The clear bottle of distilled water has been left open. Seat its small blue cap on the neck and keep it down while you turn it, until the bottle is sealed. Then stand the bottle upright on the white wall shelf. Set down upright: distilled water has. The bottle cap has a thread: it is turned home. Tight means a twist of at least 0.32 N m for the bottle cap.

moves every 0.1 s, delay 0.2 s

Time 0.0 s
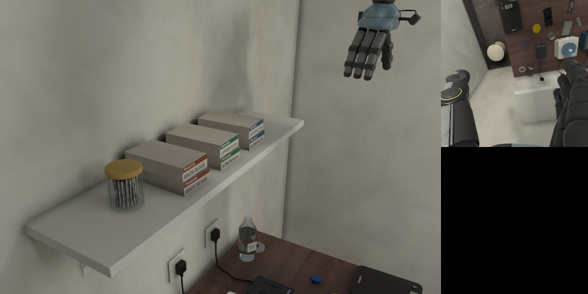C523 R614553528500600500427500432152t500408676i530590678m500590678r470590678e699462453

hold
Ri500503499r500503499
Ri500513494r500513494
Ri500520490r500520490
Ri500528483r500528483
Ri500522485r500522485
Ri500512491r500512491
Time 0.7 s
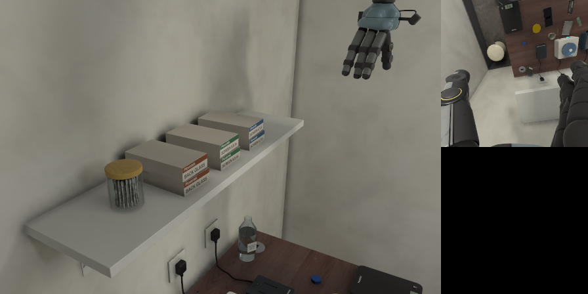C523 R614553528500600500427500432152t500408676i530606671m500590678r470606671e699462453

Ri500506495r500506495
Ri500503497r500503497
hold
R498505500t500504500i500502498m500497500r500502498
R494513501501499502500t500507500m500493500
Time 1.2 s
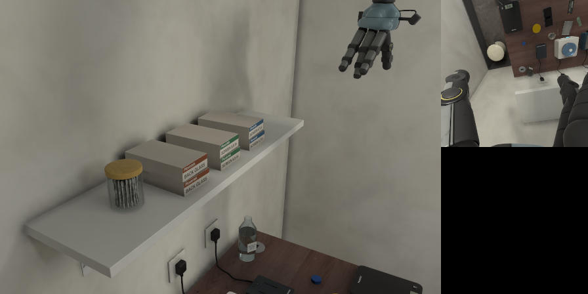C523 R614553528500600500427500432152t500407676i530622659m500590678r470622659e699462453

R488525502502498503500t500510500m500490500
R484536503504498505500t500510500m500490500
R480545503504497506500t500510499m500490499
R478549503505497507500t500508499m500490499
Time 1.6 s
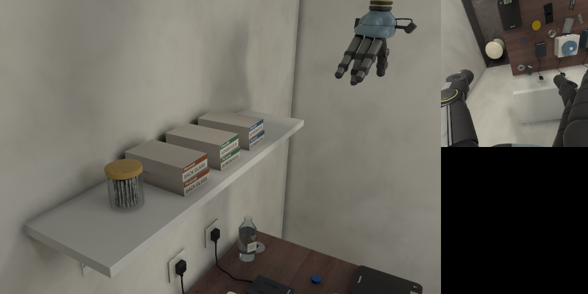C523 R611560529498600501428499431142t500416676i530622660m500581679r470622660e698463454

R476551503505497507500t500507500m500489500
R476552503505497507500t500506500m500489500
R475552503505496508500t500507500m500489500
R476553504506496508500t500507500m500489500
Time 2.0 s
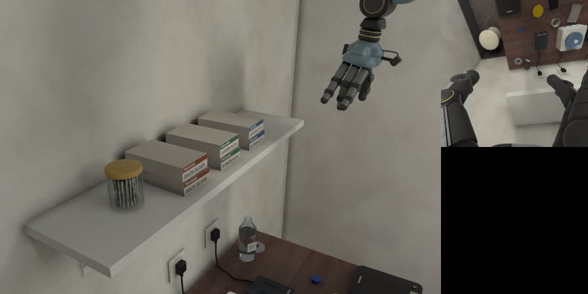C523 R602580531489599508431498428119t500425676i530622660m500568678r470622660e693465458

R476553503506496508500t500508500m500489500
R476553503505497508500t500508500m500489500
R476552504505497508500t500509500m500488500
R476553504505497508500t500509499m500488500
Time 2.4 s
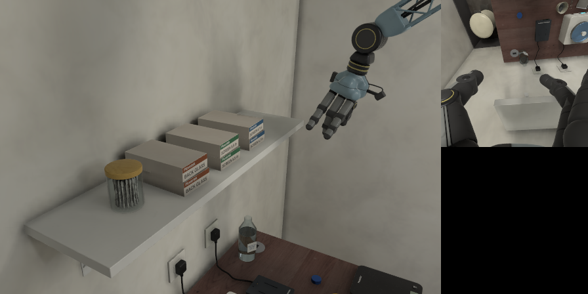C523 R591601532479597514435497424098t500433676i530622660m500555678r470622660e685469465

R476553504506496508500t500509499m500489500
R476553503506496508500t500509500m500495500
R476552503506497508500t500509500m500496500
R476553504505497508500t500510500
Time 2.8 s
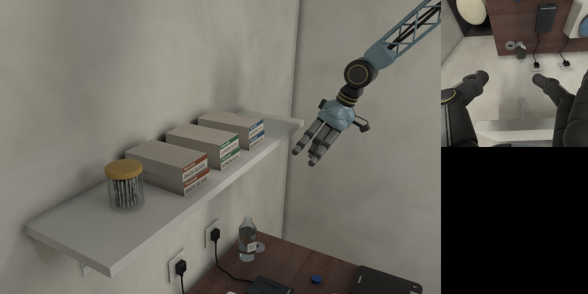C523 R581623534469593519439496421075t500443676i530622660m500541678r470622660e674476475

R475553503505496507500t500511500
R476554504505496507500t500501500m500498500
R475553504505497507500t500508499i500501499m500485497r500501499
R475552505505497508500t500502500i500503497m500499500r500503497
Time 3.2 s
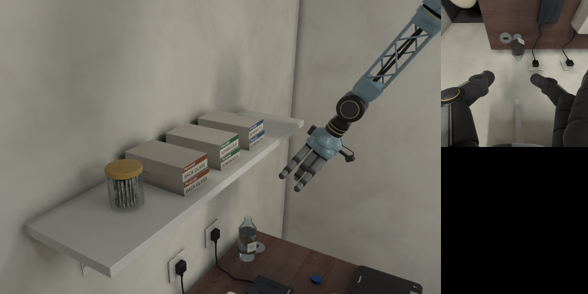C523 R571644536460588524443496418062t500454676i530622660m500539678r470622660e660488483

R472550508505497507500t500505500m500503500e465544519
R470549511504498506500i500505496r500505496
R467545515503498505500
R465543517503499504500i500503497r500503497
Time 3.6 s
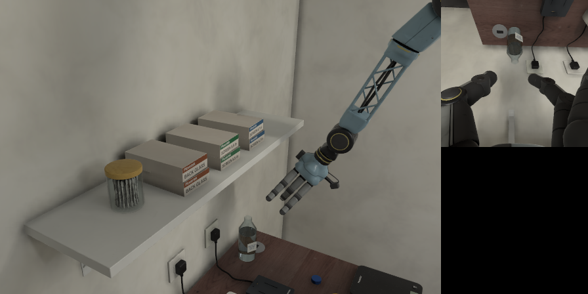C523 R560665539451583527447496415056t500457676i530621660m500536678r470621660e645504491

R465537519t500501500
R467531519
R473522517501499501500
R481515513
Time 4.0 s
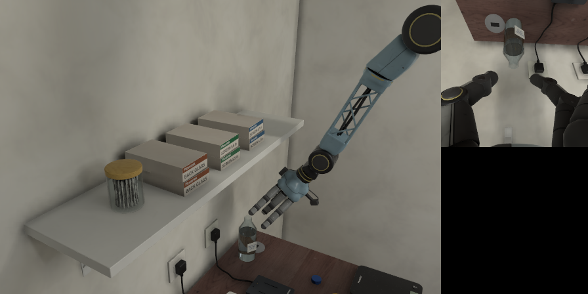C523 R546681546448580529448497415056t500459676i530625657m500538678r470625657e633523497

R489508507
hold
R499500500
hold
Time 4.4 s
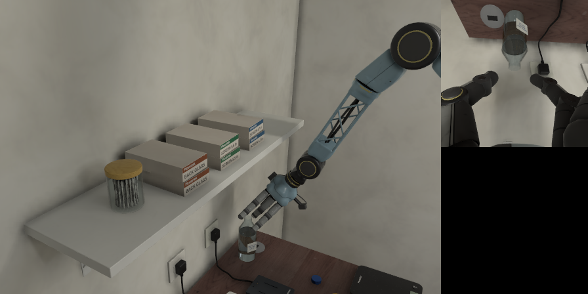C523 R539687550447580529449497414056t500459676i530625657m500538678r470625657e629533500

hold
R498503501t500504500m500497500
R495508503t500505500m500496500
R491515505
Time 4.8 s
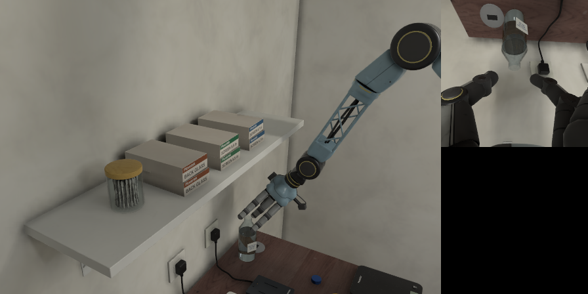C523 R539687550447580529449497414056t500459676i530625657m500538678r470625657e629534500

R487519506t500501500m500500501
R486521507t500508498i500497503m500488497r500497503
R486521507t500502500i500500501m500499500r500500501
R489518506t500506499i500499501m500492498r500499501
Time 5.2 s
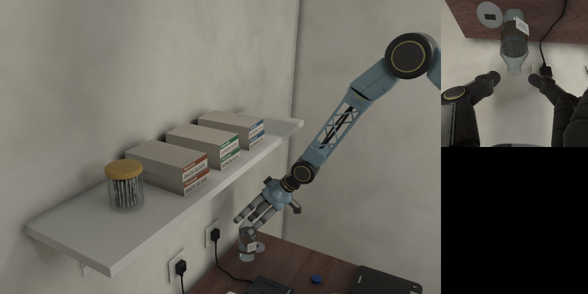C523 R535694552447580529449497414049t500463676i530625657m500535678r470625657e627540501

R491513504t500499501i500501499m500503502r500501499
R495508503
hold
hold
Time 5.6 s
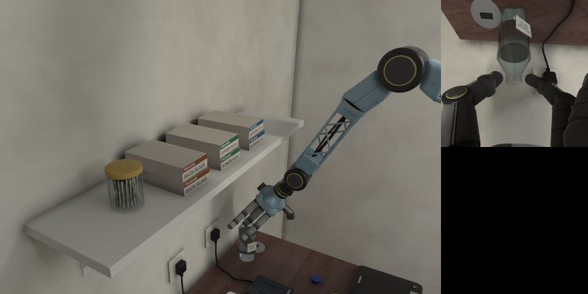C523 R531700555447580529449497414040t500467675i530623659m500530677r470623659e624549502

Rm500501500
Rt500501500m500499500
Rt500504500m500495500
Rt500507500m500492500
Rt500510500m500490500
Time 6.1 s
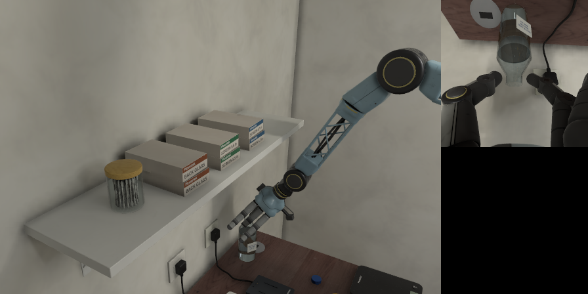C523 R530701555447580529449497414042t500466676i530623659m500532678r470623659e623550503

Rt500505500m500494500
Rt500505500m500495500
Rt500502499m500496498
Rt500505498i500499501m500491497r500499501
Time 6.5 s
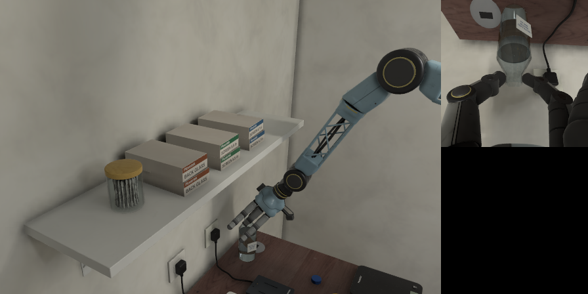C523 R530701555447580529449497414027t500473676i530623659m500523679r470623659e623550503

Rt500508497i500495504m500487495r500495504
Rt500509497i500491507r500491507
Ri500491507m500487496r500491507
Ri500492506r500492506
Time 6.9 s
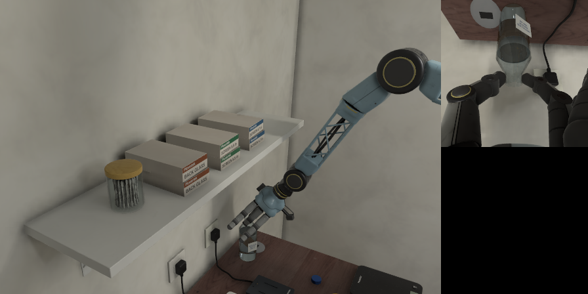C523 R530701555447580529449497414025t500474675i530620662m500522678r470620662e623550503

Ri500492505r500492505
Ri500492505r500492505
R500498500i500493504r500493504
R500494500i500492504r500492504
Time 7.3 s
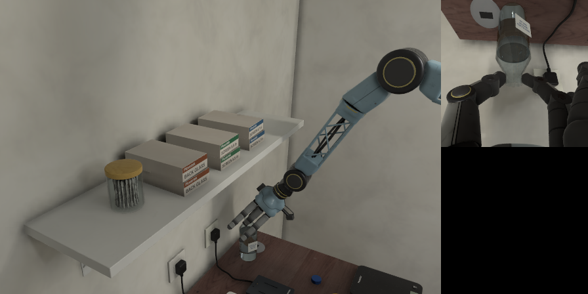C523 R530701555447580529449497414024t500474675i530609669m500522678r470609669e623550503

R504491499500501500500
R511490499i500494503r500494503
R519489498500504500500i500494503r500494503
R526488498500508500500
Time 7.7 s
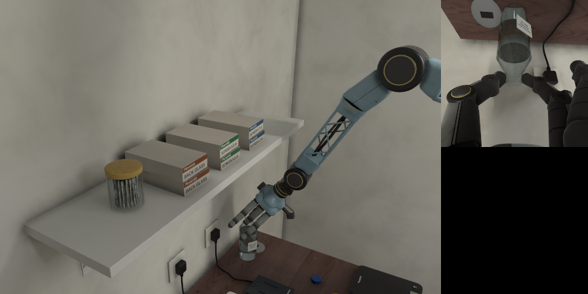C523 R531699555447580529448497414025t500474675i530600674m500522678r470600674e624548502

R532489495500512500500e494477477
R539492494500514500500e492479474
R546496495500515500500e491482472
R549498495500516499500e491485473
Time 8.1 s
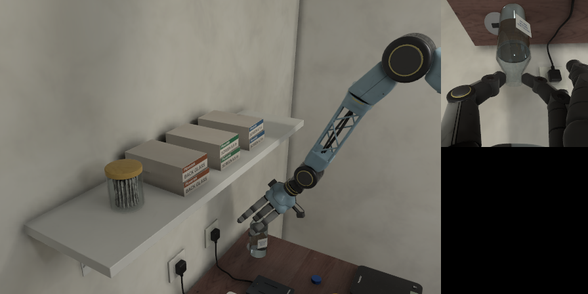C523 R542695553451579535438497421025t500474675i530596676m500522678r470596676e623540497

R550499494500516499500e491487474
R550500494500516499500e492489476
R550500495500516499500
R548500495500516499500
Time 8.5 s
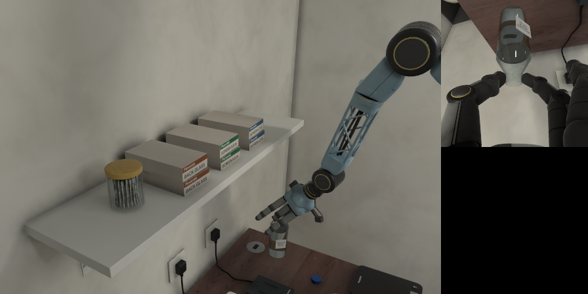C523 R563694552459580545423496437025t500474675i530595676m500522678r470595676e621533488

R543501495501515499500
R538504495500514499500
R530507496500511499500
R524508497500508499500
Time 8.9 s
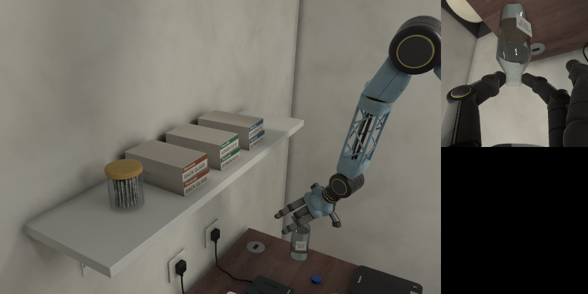C523 R581695550470579553411496454025t500474675i530595676m500522678r470595676e619530481

R517509498
R511509499
R506508500500501500500
R502507499
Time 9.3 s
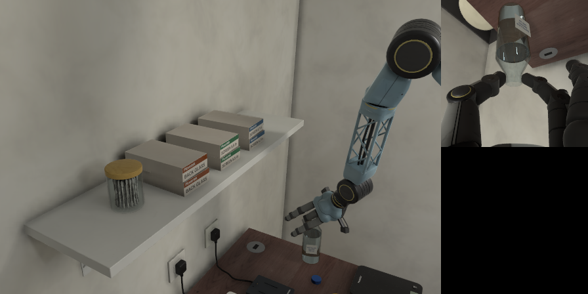C523 R590699549475580555407497463025t500474675i530595676m500522678r470595676e617532478

R500504499
hold
R500504501
hold
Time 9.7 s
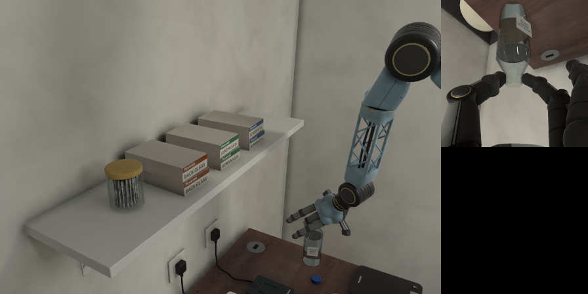C523 R591700548475580555407496464024t500474675i530595676m500522678r470595676e616534479

Ri500499500r500499500
Rt500504499m500494498
R500503501t500499500i500501500m500500501r500501500
R500502501i500501500m500501500r500501500
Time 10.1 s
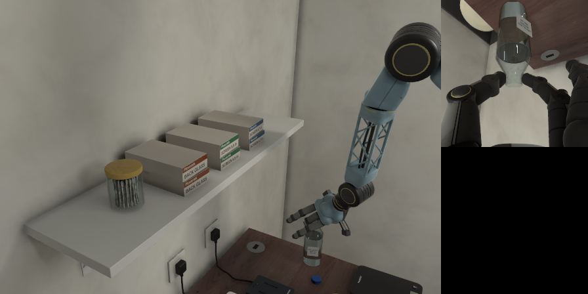C523 R591700549475580555407497464024t500474675i530594676m500522678r470594676e616534479

Rt500499500
Rt500499500m500500499
R500500500t500498500m500501500
R501494498t500494500i500503498m500506500r500503498
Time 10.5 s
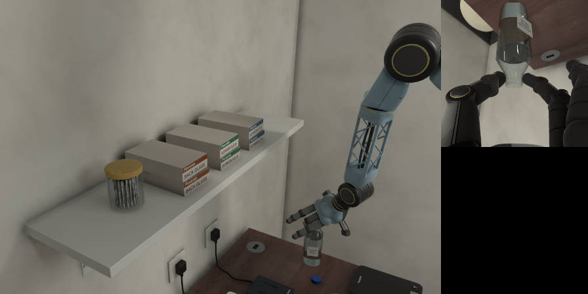C523 R591701549476580555407497464028t500473675i530596676m500524678r470596676e616535479

R502487495t500491500i500516491m500510500r500516491
R503477491t500488500i500517490m500512500r500517490e508477492
R505469486498502500500t500490501i500516490m500510500r500516490
R504474485494506499500i500515489r500515489
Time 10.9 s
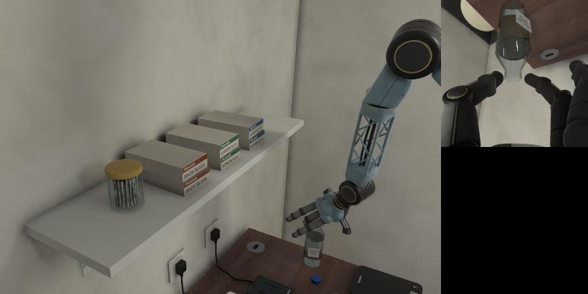C523 R592698548475580555407497464040t500467675i530604672m500530678r470604672e616532478

R501488485490511499500t500498500i500512491r500512491
R498500486487514499500i500509493r500509493
R496503486487514499500
R498502486487514499500
